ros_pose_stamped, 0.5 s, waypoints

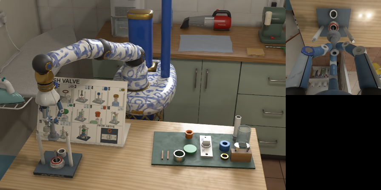R 632 -244 240, 0 -1 -100, 50 87 -1, 13, tips 0 -11 146, 13 7 146, -15 8 146. Base. Camera 1836 308 1102, -85 -13 -51, -14 99 -1
pose: {position: {x: 0.6319, y: -0.2436, z: 0.2400}, orientation: {x: 0.257, y: 0.966, z: -0.004, w: 0.002}}
gripper: {position: 0.0127}
thumb: {thumb_x: 0.0000, thumb_y: -0.0115, thumb_z: 0.1459}
index: {index_x: 0.0128, index_y: 0.0074, index_z: 0.1459}
middle: {middle_x: -0.0146, middle_y: 0.0080, middle_z: 0.1463}
base: {forward: 0.0000, left: 0.0000, turn_left: 0.000}

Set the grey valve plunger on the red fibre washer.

pose: {position: {x: 0.6341, y: -0.2441, z: 0.1890}, orientation: {x: 0.258, y: 0.966, z: -0.005, w: 0.004}}
gripper: {position: 0.0000}
thumb: {thumb_x: -0.0005, thumb_y: 0.0062, thumb_z: 0.1359}
index: {index_x: -0.0127, index_y: -0.0032, index_z: 0.1289}
middle: {middle_x: 0.0123, middle_y: -0.0061, middle_z: 0.1273}
base: {forward: 0.0001, left: 0.0000, turn_left: 0.000}
